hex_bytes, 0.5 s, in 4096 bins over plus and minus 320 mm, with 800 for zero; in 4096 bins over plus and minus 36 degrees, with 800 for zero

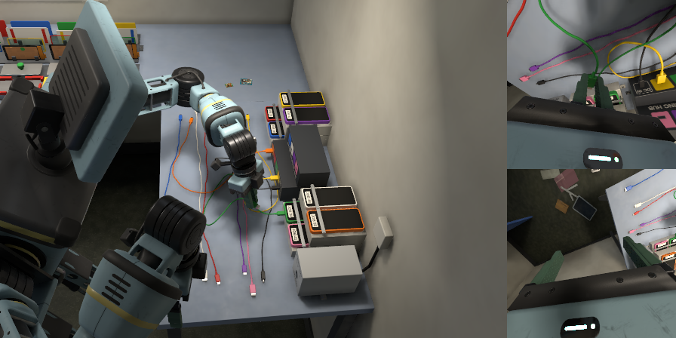R -75 802 414, 0 100 0, 7 0 100, 110. L 71 1092 852, 22 97 -13, 51 0 86, 15. Base. Camera 1184, 5 74 67, 100 -7 0

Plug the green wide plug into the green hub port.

800800800800800800000907B1A7B56807F4244FF7800800800
